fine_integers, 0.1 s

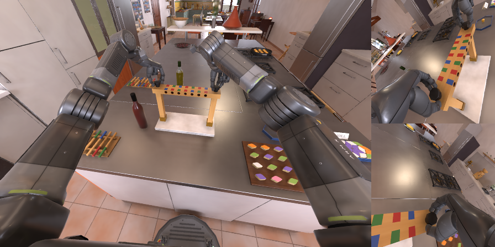R 656 -111 295, 0 0 -100, 74 -67 0, 32, tips 14 24 124, 23 70 125, 6 71 125, -9 40 61, -21 40 56. L 683 197 293, 0 -1 -100, -75 67 0, 32, tips 16 -24 124, 24 -71 126, 6 -70 125, -10 -40 63, -22 -39 57. Base. Head 4 45. Camera 77 7 606, 70 4 -71, 6 -100 0
65595,-11066,29472,28688,12801,45,3159,1426,2365,12399,2336,6977,12527,608,7072,12518,-949,3982,6116,-2140,4012,5564,68332,19735,29300,12823,-28636,63,3191,1557,-2377,12440,2415,-7102,12581,638,-7034,12512,-998,-3998,6288,-2156,-3917,5716,0,0,0,625,7858

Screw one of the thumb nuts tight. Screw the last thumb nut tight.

65552,-11151,29467,25954,17702,23,3870,1480,2003,12400,2356,7293,12530,618,7416,12519,-949,3982,6315,-2141,4012,5763,68204,19752,29363,17614,-25995,-52,4061,1492,-1913,12441,2314,-7549,12581,638,-7425,12502,-998,-3998,6488,-2156,-3917,5916,1,-3,0,600,7858
